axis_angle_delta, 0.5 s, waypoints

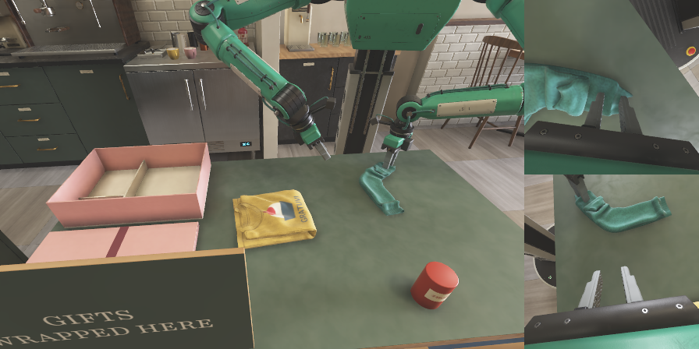R 440 -176 120, -17 55 -82, 96 29 -1, 30. L 303 64 15, 2 -2 -100, -80 60 -3, 23. Base. Camera 1126 -215 541, -77 -18 -61, -22 98 -2

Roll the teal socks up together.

left position: 0.3 -0.2 -0.2; gripper: 2.0
base: 0.0 0.0 0.0
